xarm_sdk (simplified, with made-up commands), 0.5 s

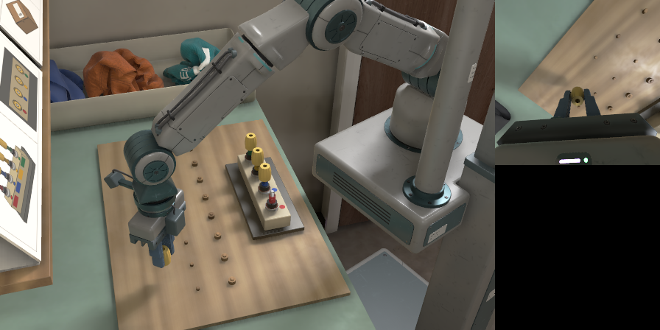R 128 612 72, -1 0 -100, 49 -87 0, 24. Base. Camera -543 916 867, 63 -46 -63, -59 -81 0
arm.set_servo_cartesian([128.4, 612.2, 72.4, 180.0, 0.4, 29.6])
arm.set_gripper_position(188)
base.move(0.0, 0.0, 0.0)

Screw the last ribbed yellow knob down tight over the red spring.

arm.set_servo_cartesian([126.6, 531.1, 98.1, 180.0, 0.8, 50.8])
arm.set_gripper_position(141)
base.move(0.0, 0.1, 0.0)
